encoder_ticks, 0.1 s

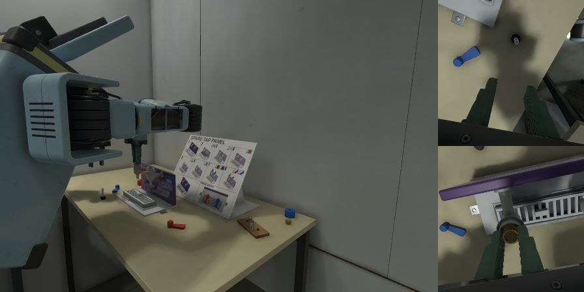R joints 119 17 -87 97 90 -93 103, 479 -20 169, 0 0 -100, -39 -92 -1, 18. L joints 115 40 -85 122 89 -95 -23, 416 146 152, -1 1 -100, -97 25 1, 35. Torso joints 378. Base. Camera -307 -712 376, 92 36 -14, 37 -93 1
3402,2236,1062,3150,3072,990,3224,18,3354,2501,1085,3434,3058,971,1789,35,378,0,0,2048

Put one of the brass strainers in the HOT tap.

3401,2238,1062,3152,3072,990,3225,29,3354,2501,1085,3434,3058,971,1789,35,378,0,0,2048
